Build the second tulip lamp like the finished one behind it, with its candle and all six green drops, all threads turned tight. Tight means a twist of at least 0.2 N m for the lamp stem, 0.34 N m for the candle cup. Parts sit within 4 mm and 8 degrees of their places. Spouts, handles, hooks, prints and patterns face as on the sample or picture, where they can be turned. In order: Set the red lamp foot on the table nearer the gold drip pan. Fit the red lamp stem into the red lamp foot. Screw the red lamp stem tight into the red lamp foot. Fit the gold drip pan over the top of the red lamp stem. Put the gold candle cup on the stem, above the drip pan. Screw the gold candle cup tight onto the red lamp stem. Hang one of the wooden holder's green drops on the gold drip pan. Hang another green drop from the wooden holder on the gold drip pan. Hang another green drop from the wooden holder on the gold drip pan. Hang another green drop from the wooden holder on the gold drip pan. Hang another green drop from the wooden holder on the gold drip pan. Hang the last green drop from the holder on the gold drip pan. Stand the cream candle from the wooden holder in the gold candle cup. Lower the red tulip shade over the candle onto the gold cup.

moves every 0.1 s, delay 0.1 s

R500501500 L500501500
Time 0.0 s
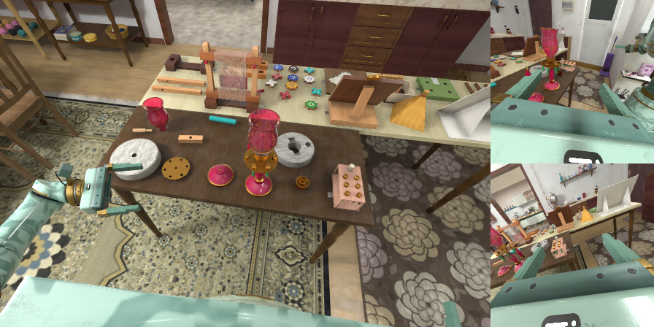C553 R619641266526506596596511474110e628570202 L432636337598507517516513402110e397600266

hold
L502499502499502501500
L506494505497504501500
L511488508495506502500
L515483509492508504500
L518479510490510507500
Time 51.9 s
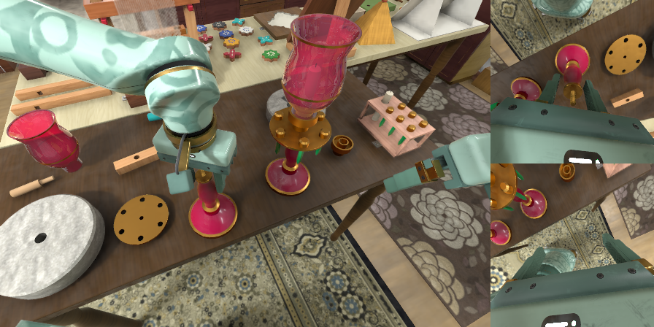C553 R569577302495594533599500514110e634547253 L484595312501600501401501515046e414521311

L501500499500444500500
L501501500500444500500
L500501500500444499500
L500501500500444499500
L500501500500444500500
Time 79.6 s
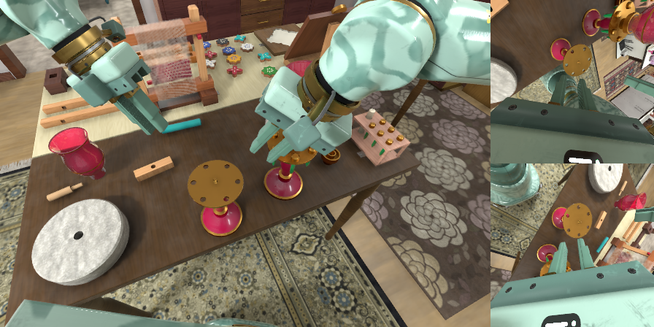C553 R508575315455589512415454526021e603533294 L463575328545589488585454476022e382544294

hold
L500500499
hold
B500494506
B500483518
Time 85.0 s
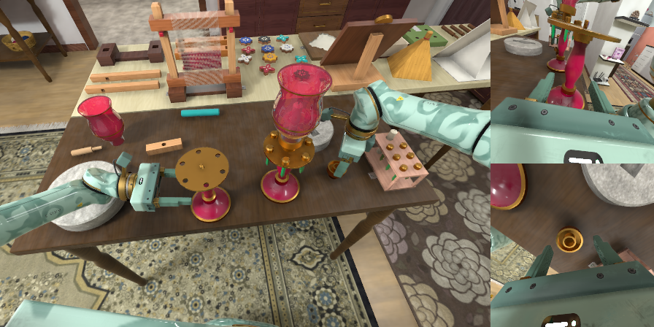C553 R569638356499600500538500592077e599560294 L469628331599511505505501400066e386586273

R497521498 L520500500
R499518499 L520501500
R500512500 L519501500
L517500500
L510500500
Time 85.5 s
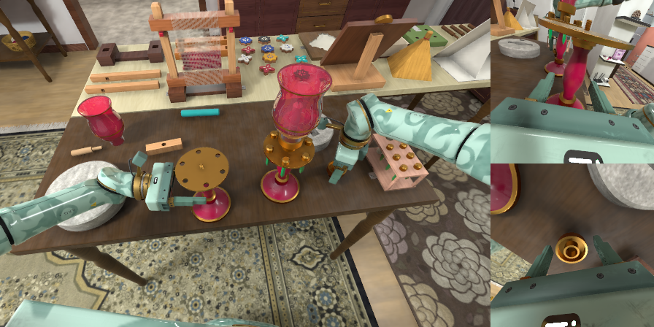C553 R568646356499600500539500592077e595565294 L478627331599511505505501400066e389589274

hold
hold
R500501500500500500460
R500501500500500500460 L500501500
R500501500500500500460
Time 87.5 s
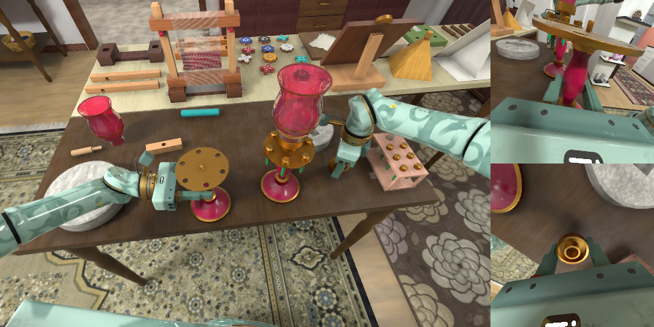C553 R568640356499600501539500592053e598561294 L481627331599511505505501400038e391589275

R504446493500495502500
R510449484500489502500
R517458473500481503500
R522467464500475504500
R521473459500471505500
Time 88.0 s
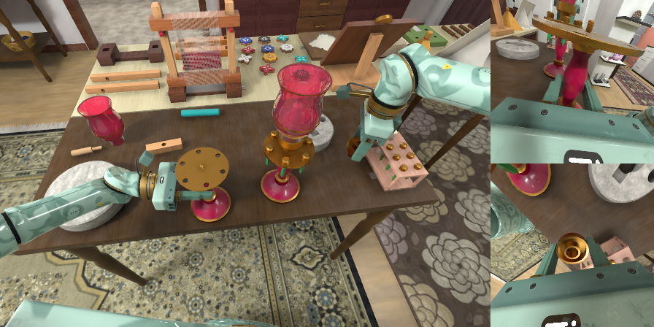C553 R573614349497600501524499597053e612546288 L481627331599511505505501400038e391590275

R515477458501469504500
R502481459501468502500
R488485461501468501500
R473490464501468500500
R462493466501468499500
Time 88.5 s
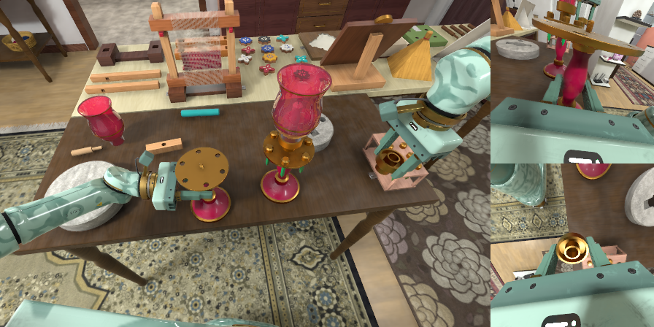C553 R575602326491600500463496593053e626538272 L481627331599511505505501400038e391590275

R455496469500470498500
R451499473500472497500
R449500477500473497500
R448500480500474497500
R446499484499475498500
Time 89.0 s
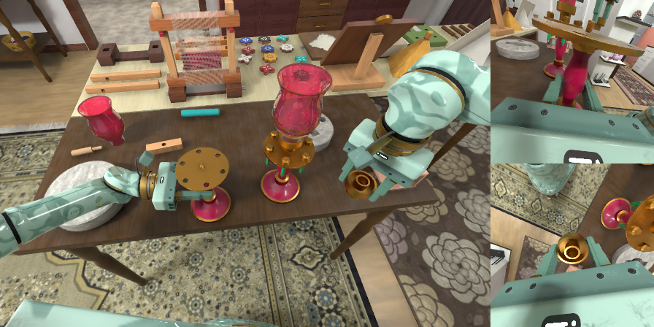C553 R551601312497600498421499562053e615535285 L481627331599511505505501400038e391590275

R445499488499475498500
R445497494500475499500
R445496499500475500500
R445494505500476500500
R445492511500477501500
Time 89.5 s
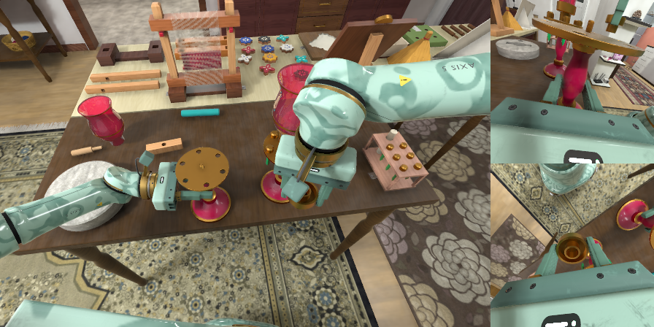C553 R525600308502600497403503525053e594533299 L481627331599511505505501400038e391590275

R447491517500479502500
R449490523501480502500
R451489528501481502500
R452488530501482502500
R453488530502483503500
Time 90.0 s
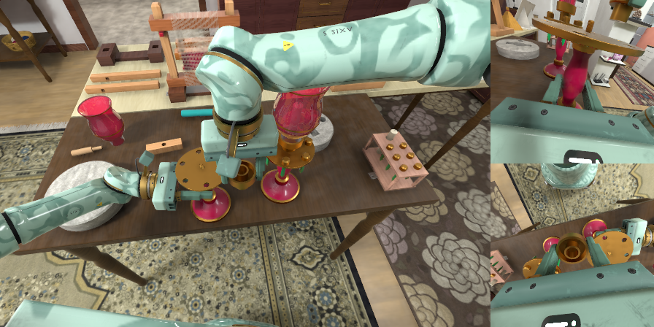C553 R497595317502600497401502486053e566528305 L481627331599511505505501400038e391590275

R456491529502484503500
R468502522501488502500
R481512514501493501500
R492511507501497501500
R498504503501499501500
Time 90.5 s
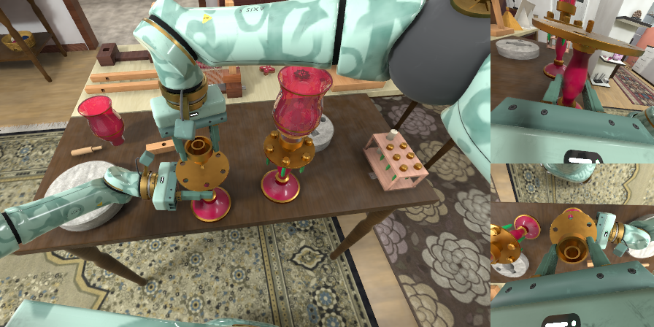C553 R478594329500600499408499462053e545529304 L481627331599511505505501400038e391590275

hold
hold
hold
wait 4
R500506499
R501512499500500499500
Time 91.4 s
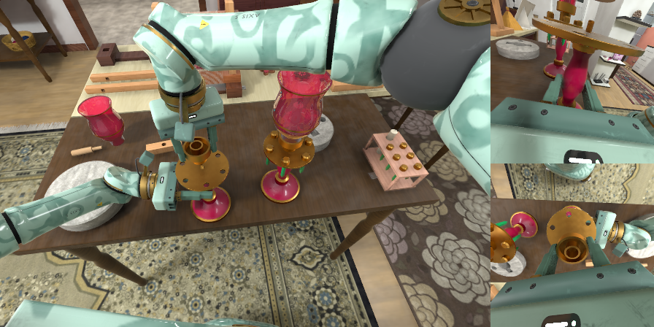C553 R477595330499600499408499461053e544530304 L481627331599511505505501400038e391590275

R501513499
R501510499
R500508499
R500508499
R500506499
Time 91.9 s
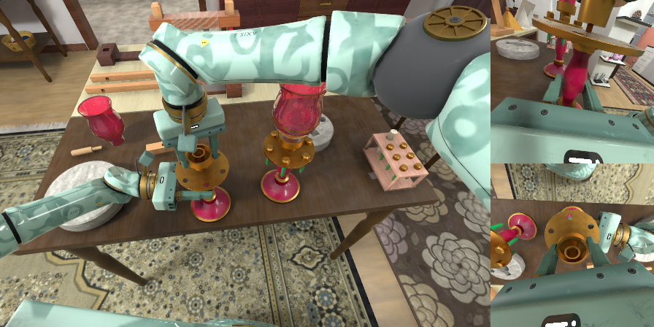C553 R478600330500600500408500461053e544533304 L481627331599511505505501400038e391590275

hold
hold
R501502499500523501500e503505502
R501502499500546500500
R501502499500556500500
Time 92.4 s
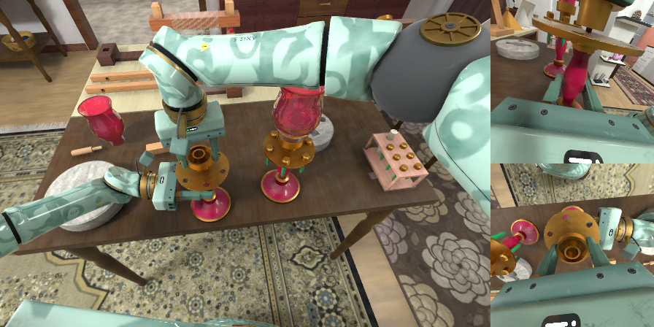C553 R478601330500600500402500482053e544534304 L481627331599511505505501400038e391589275

R501502498500557500500
R501502498500557500500
R501502498500557500500
R501503498500558500500e503509501
R501503498500558500500 L500501500
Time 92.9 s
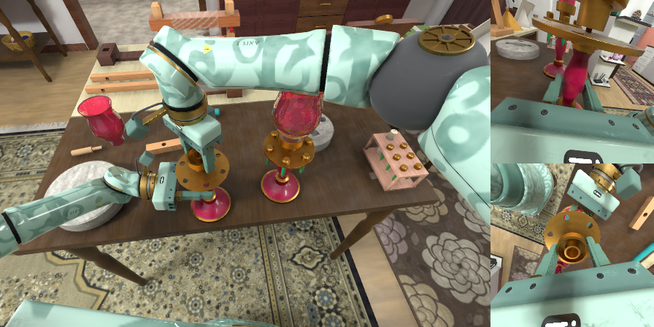C553 R477601330500600500434500575053e545537304 L481627331599511505505501400038e391589275

R501503498500557499500
R501503497499557499500
R501503497499557499500
R501503497499557499500e500510500
R501503497499557499500
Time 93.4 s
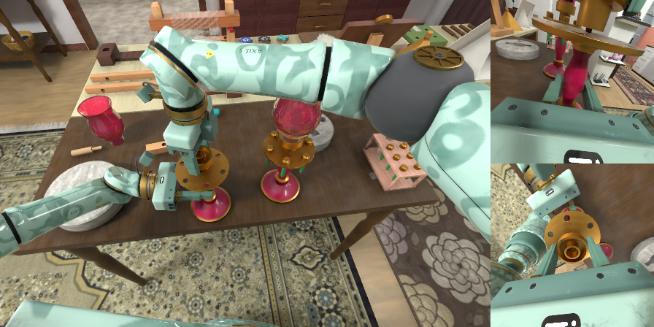C553 R477601330499600500532500595053e546542304 L481627331599511504504501400038e391590275

R501503497499557499500 L500501500
R500503497499557499500
R500503496499558499500
R500503496499558499500
R500503497499557499500e497512498
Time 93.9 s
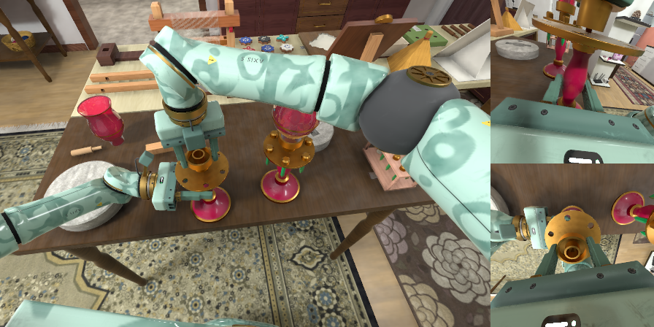C553 R477601330499600501598501520053e546547304 L481627331599511504504501400038e390589275

R500503497498557499500
R500503497498557500500e498506499
R500503497498557500500
R500503497498557500500e499500500
R500503497499557500500e499496501
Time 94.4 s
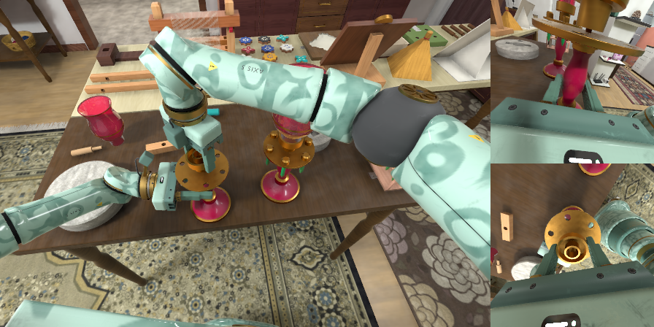C553 R478601330500600501567501425053e545552304 L481627331599511504504501400038e391590275

R500503497499557500500
R500503497498557500500e500500500
R500503497499557500500
R500503497499557500500
R500503497499554500500
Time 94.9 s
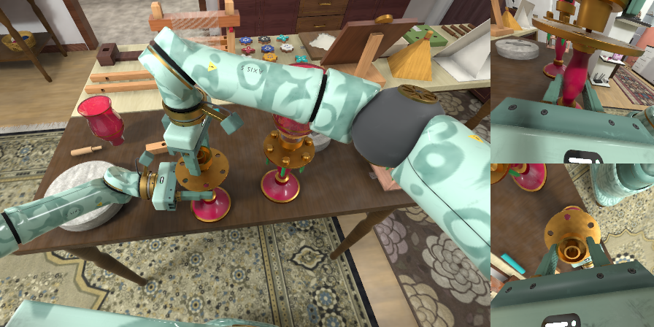C553 R478601330500600501470501405053e545552303 L481627331599511505504501400038e391589275

R500503498499534501500
R500503498499513501500
hold
hold
R500503498499477501517
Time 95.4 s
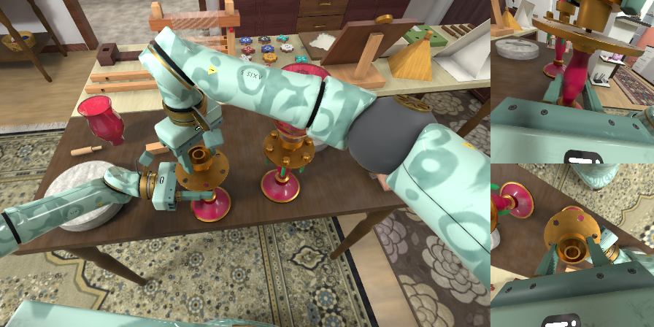C553 R478601330500600500434501425053e545554303 L481627331599511505505501400038e391589275

R500503498499454501500
R500501499499444501500
R500499500500444501500
R500499499500444501500
R500500499500444500500
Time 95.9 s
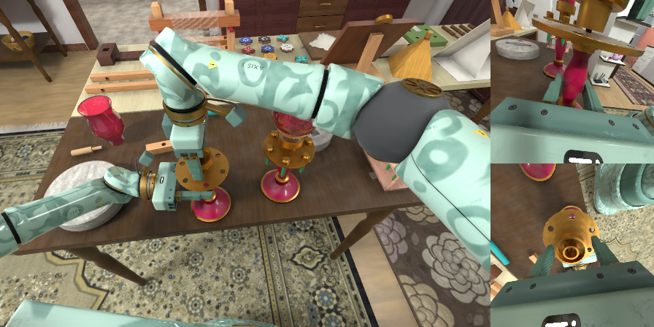C553 R478601329500600500513500401070e546550304 L481627331599511505505501400038e391589275

R500500499500444500500
R500500499500443500500
R500501499500443501500
R500501499500444501500e499492501
R500501500500444500500
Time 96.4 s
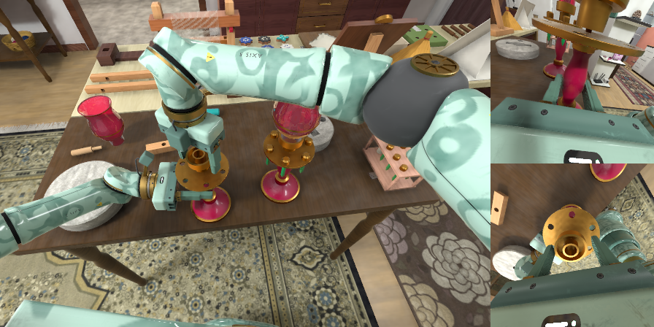C553 R478601329500600500596500471070e546543305 L481627331599511505505501400038e391589275

R500501499500444500500
R501501499500444501500
R501500499500444501500
R500500500500444500500
R500501500500444500500
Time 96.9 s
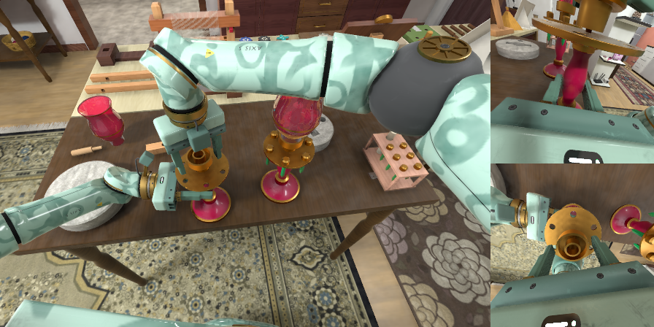C553 R478601329500600500580500560070e546539305 L481627331599511505505501400038e391589275

R500501500500443501500
R501501500500443501500
R501500500500444500500e499495500
R500500500500444500500
R500501500500444500500
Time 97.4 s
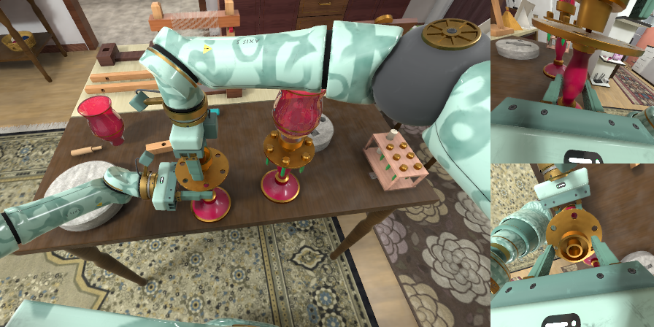C553 R478601329500600500489500599070e545536304 L481627331599511505505501400038e391589275

R501501500500444501500
R501501500500443501500
R500501500500443500500
R499501500500444500500
R500501500500444500500
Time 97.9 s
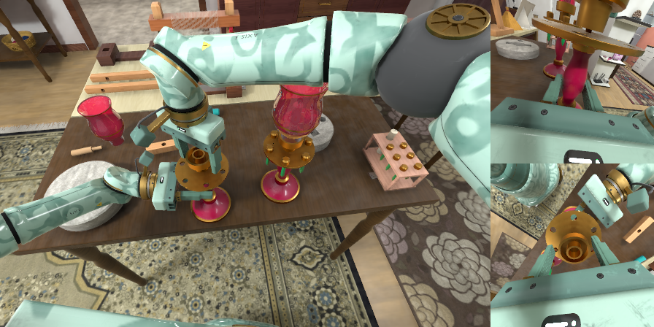C553 R478601329500600500409500541070e544533304 L481627331599511505505501400038e390589275

R500500500500443500500
R500500500500447500500
R500501500500467500500
R500501499500488500500
hold
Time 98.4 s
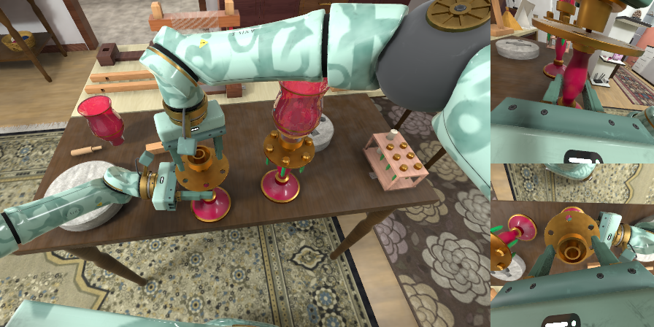C553 R478601329500600500408500461070e544530304 L481627331599511505505501400038e391589275

hold
R501501500500523500460
R501501500500546500460
R500502499500555500460e503505501
R501502499500556500490
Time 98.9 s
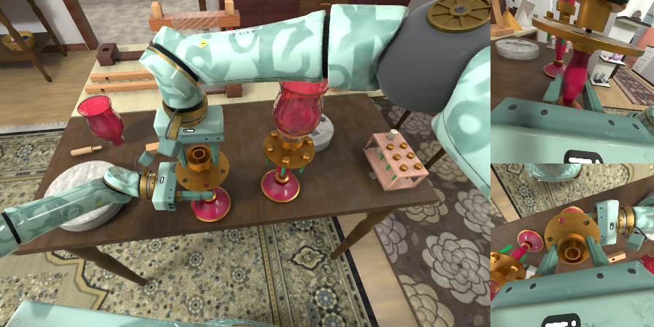C553 R478601329500600500400500502053e544531304 L481627331599511505505501400038e391589275

R502503499500556500490
R502504499500556500490
R502504499499556499500
R502504498499556499500
R502504498499556499500
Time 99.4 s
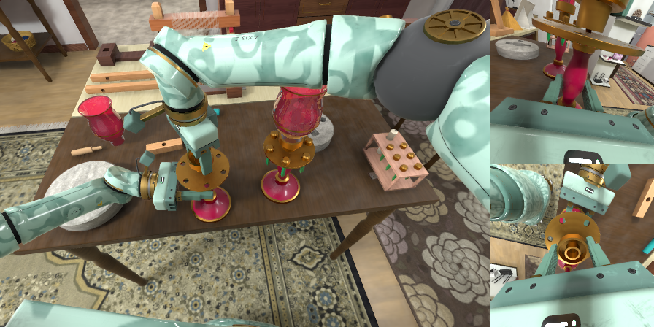C553 R477601329499600500450499587053e545534304 L481627331599511505505501400038e391589275

R502505497499556499500e502508501
R502505497499556499500e501509501
R502505497498556499500e502507500
R502505496498556499500e501507500
R502505496498556499500
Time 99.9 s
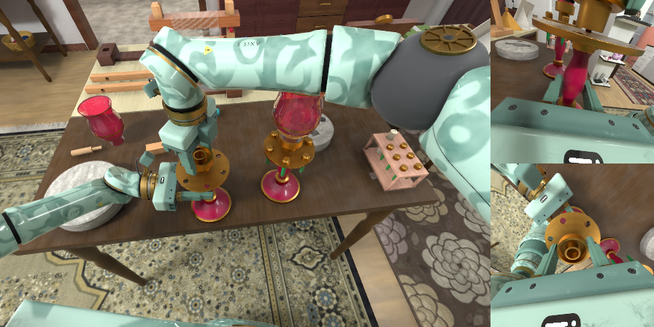C553 R477601330499600501548500588053e545537304 L481627331599511504504501400038e391590275

R502505495498556499500
R501505495498556499500
R500505495498555499500
R500505495498555500500
R500505495498556500500
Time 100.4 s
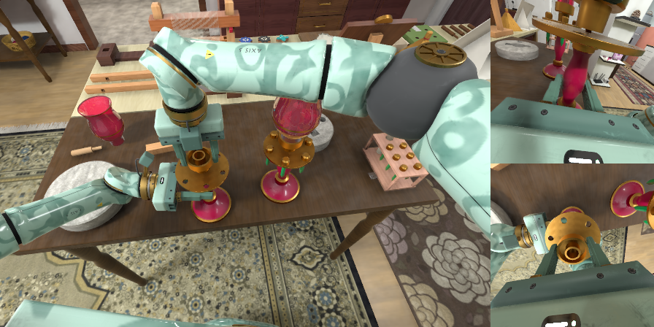C553 R478601330500600502600500494053e546541305 L481627331599511504504502400038e391590275

R500505495498556500500e500513500
R499505495498555500500
R499505495498555501500
R499505495498556501500
R498505495498556501500
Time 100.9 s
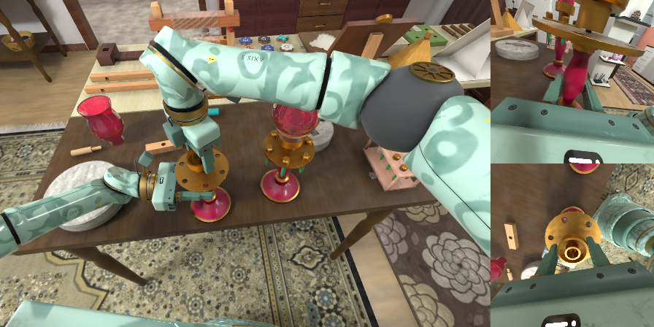C553 R478601330500600501556501417053e546546304 L481627331599511505504501400038e390589275

R498505496499555500500
R498505496499555500500
R498505496499555501500
R499505497499552501500
R499505497499533500500e498511497
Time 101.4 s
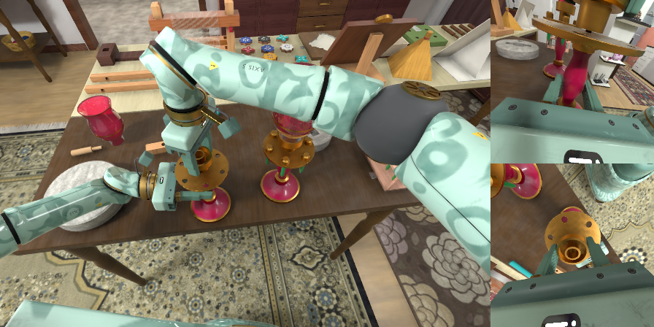C553 R478601329500600500459501409053e546551304 L481627331599511505505501400038e390589275

R499505498499512500500
R499505498
hold
R499505498499496500517
R499504498499477500500
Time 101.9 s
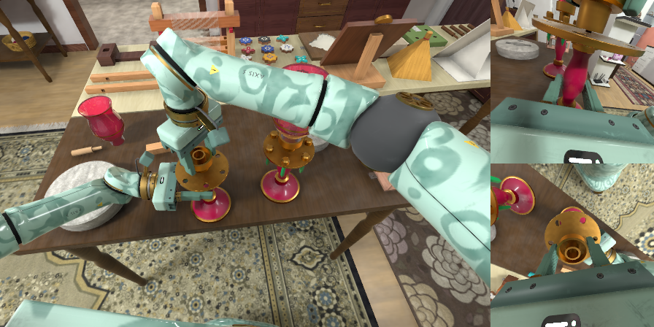C553 R478601330500600500442500419053e545554303 L481627331599511505505501400038e391590275

R499503499499456501500
R499499500500445501500
R499499500500444501500
R499500499500444500500
R499500500500444500500
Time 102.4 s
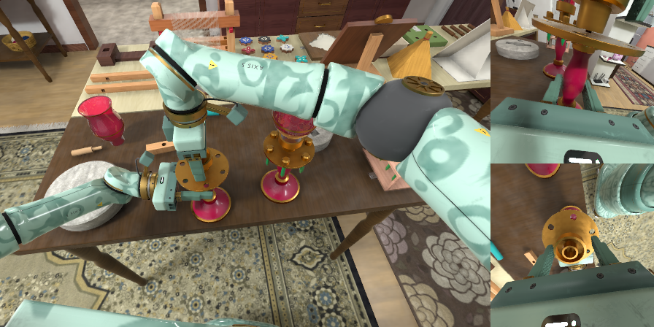C553 R478601329500600500522500402070e546549304 L481627331599511505505501400038e391590275

R499500500500443501500
R500500500500443501500
R500501499500444500500
R500501499500444500500e500491500
R499501499500444501500
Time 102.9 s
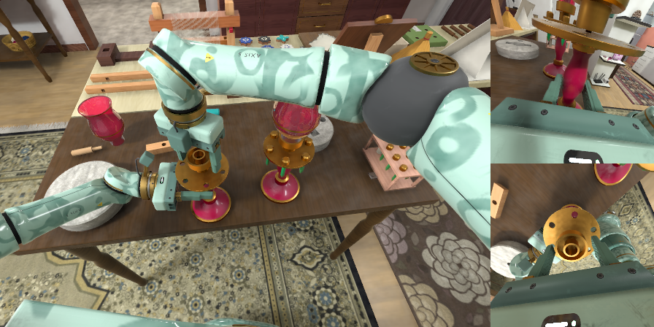C553 R477601329500600500595500470070e545543305 L481627331599511505505501400038e391590275

R500501500500444501500
R500500500500444500500
R500501500500443500500
R500501500500443501500
R501501500500444501500
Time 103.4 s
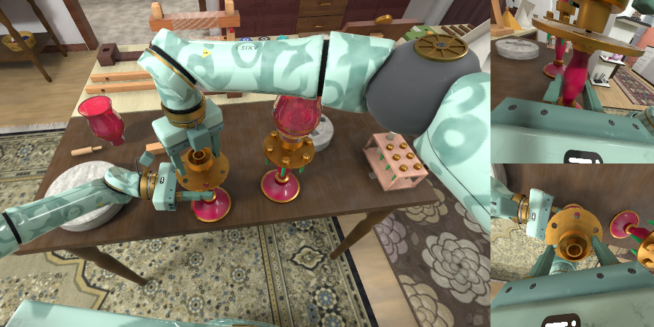C553 R477601329500600500574500567070e545539304 L481627331599511505505501400038e391590275

R501500500500444500500
R500501499500444500500e501494499
R500501500500444501500
R501501500500443501500
R501501500500443500500
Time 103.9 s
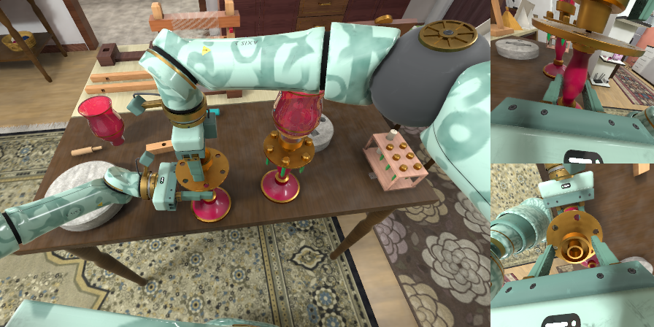C553 R477601329500600500480500598070e545536304 L481627331599511505505501400038e391590275

R500501500500444500500
R500501501500444500500
R500500500500444501500
R500501500500443501500
R500501500500443500500
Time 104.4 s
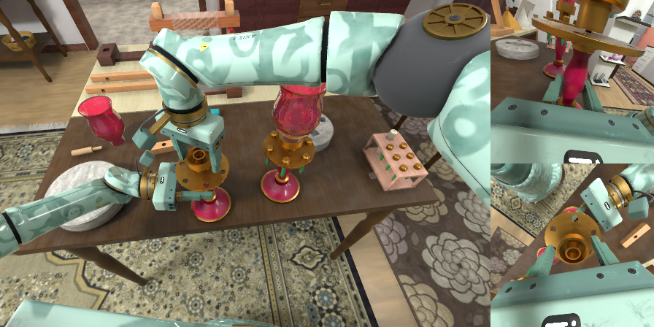C553 R477601329499600500405500532070e544532304 L481627331599511505505501400038e391590275

R500501501500444500500
R500501500500448500500
R500501500500467500500
R500501500500487500500
hold
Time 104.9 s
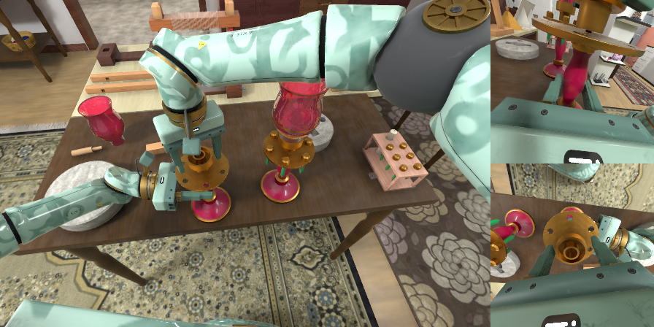C553 R477601329500600500412500453070e543531303 L481627331599511505505501400038e391590275

hold
R500501499500524500460e502502501
R500501499500547500460
R501502499500556500460
R500502498500556500490
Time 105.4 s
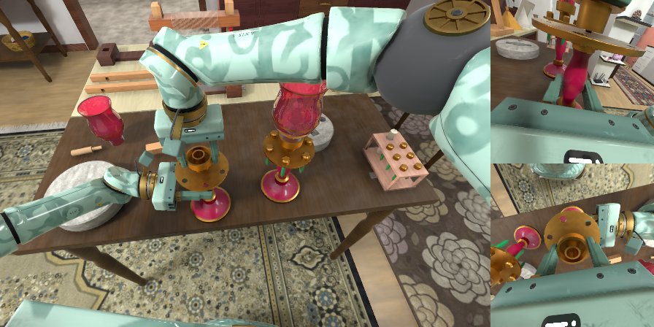C553 R477601329500600500400500494053e543531304 L481627331599511505505501400038e390589275

R500503498500556499490
R500503498499556499490
R501504497499557499500e501507501
R501504497499557499500
R501504497499556499500
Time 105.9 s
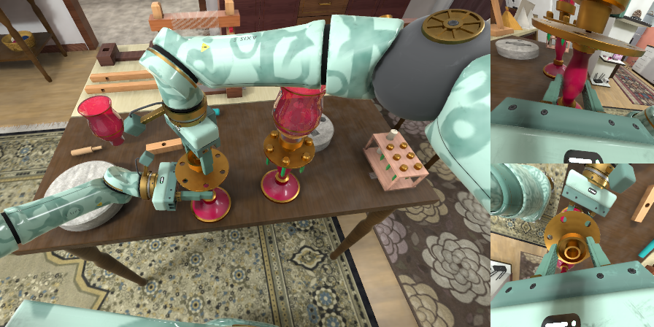C553 R477601329499600500444499583053e544534304 L481627331599511505504501400038e391589275

R501504496499556499500
R501504496499557499500
R500504496499557500500
R500504496498556500500
R500504496498556500500e502508500
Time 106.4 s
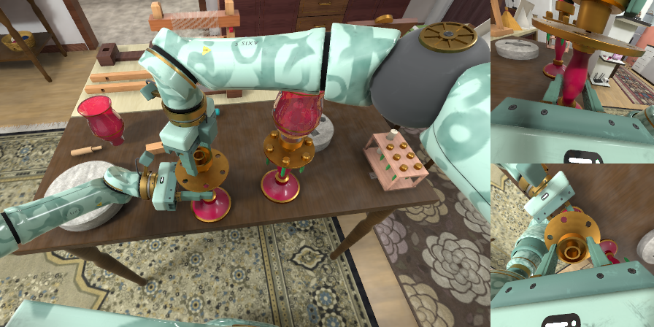C553 R477601330500600501543499590053e545536304 L481627331599511504504501400038e390589275

R500504495498556500500e500511501
R500504495498556500500
R499505495498556500500
R499505495498557500500
R499505495498556501500
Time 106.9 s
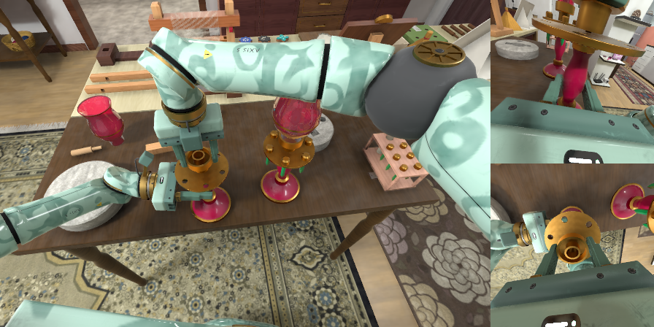C553 R477601330500600501600500509053e545540304 L481627331599511504504501400038e390589275

R499505495498556501500
R498505496498556501500
R498505496499556501500
R498505496499556501500e501514499
R498505496499556501500e500515499
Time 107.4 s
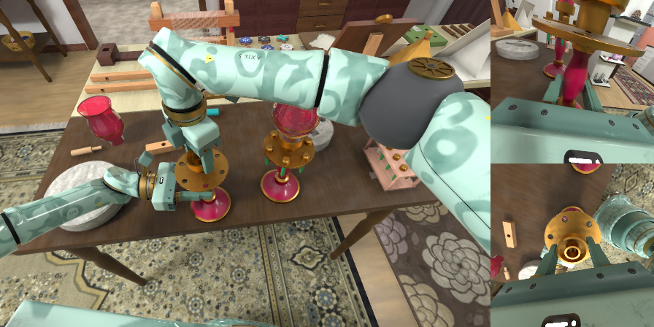C553 R478601330501600501558500419053e545544304 L481627331599511505505501400038e390589275

R498505496499556501500e500514498
R499505496499556501500e499513499
R499505497499556501500e500513498
R499505497499553501500e499511499
R499505497499533500500e498507499
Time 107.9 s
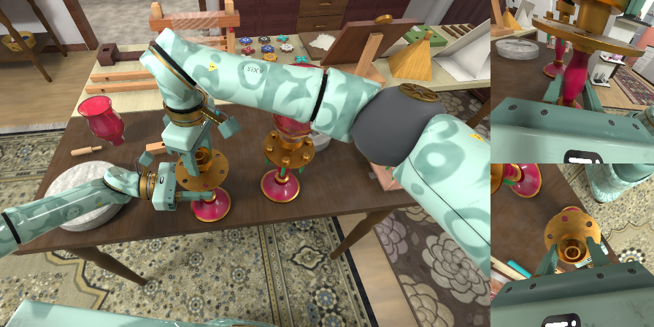C553 R478601330500600500460500408053e545551304 L481627331599511505505501400038e390590275

R498505497500512500500
hold
hold
R499504497500476500517
R498503498499453500500
